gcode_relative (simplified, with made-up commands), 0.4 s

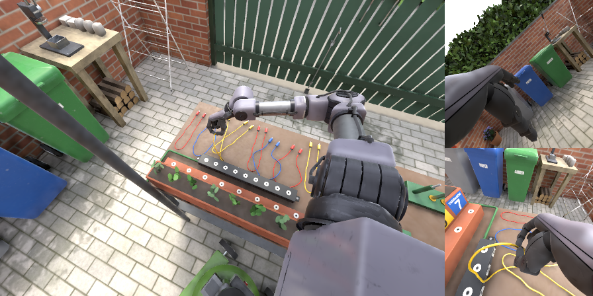R 421 -448 119, -13 42 -90, 97 -15 -21, 0, tips 14 39 108, 21 53 110, 5 45 63, -12 43 55, -28 40 51. L 416 321 138, 55 1 -83, -82 16 -54, 96, tips 15 12 123, 26 -105 124, 5 -106 125, -16 -106 122, -40 -102 103. Base. Head -63 60. Camera 190 -59 782, 23 -44 -87, -89 -45 0

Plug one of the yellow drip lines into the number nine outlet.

T1 G91 G1 X0.6 Y73.2 Z-14.6 A26.7 B1.0 C-2.0 S0.0
